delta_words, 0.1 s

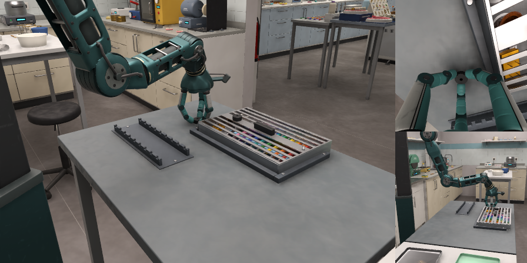R -6 387 947, 0 100 0, -30 1 -96, 22, tips 0 -19 152, 16 9 152, -18 10 152. Base. Camera 402, -1 42 91, 100 2 0

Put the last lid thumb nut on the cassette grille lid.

R up 3 close 14t500504499i494497497m505497498 B500500500
